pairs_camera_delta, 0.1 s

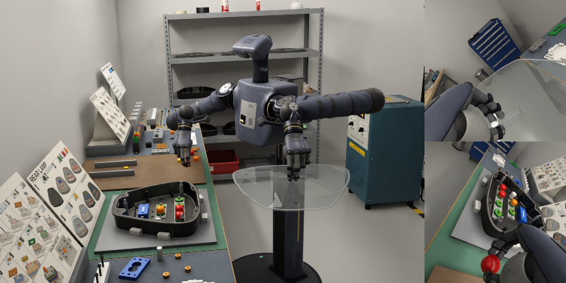R -110 89 1861, 4 96 29, -14 29 -95, 23, tips 15 28 124, 24 67 125, 6 67 125, -10 42 56, -22 42 51. L 251 109 1333, 4 99 10, 3 -10 99, 7, tips 14 -36 124, 24 -57 125, 6 -58 126, -10 -43 56, -22 -42 51. Base. Camera 734, -4 -96 -29

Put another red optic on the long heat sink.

R: position x=-5 y=+14 z=-47 rotation rx=+0.4 ry=+9.1 rz=+2.8 grip=-15 thumb thumb_x=+1 thumb_y=+17 thumb_z=-5 index index_x=-1 index_y=-10 index_z=-2 middle middle_x=+0 middle_y=-8 middle_z=-3 ring ring_x=-1 ring_y=+1 ring_z=-1 little little_x=+1 little_y=-1 little_z=+1 | L: position x=+0 y=-1 z=+0 rotation rx=-0.1 ry=+0.0 rz=+0.1 grip=-7 thumb thumb_x=+2 thumb_y=-19 thumb_z=-7 index index_x=-2 index_y=+10 index_z=-4 middle middle_x=+0 middle_y=+9 middle_z=-4 ring ring_x=+0 ring_y=+0 ring_z=+0 little little_x=+1 little_y=+1 little_z=+1 | base forward=+0 left=+0 turn_left=+0.0
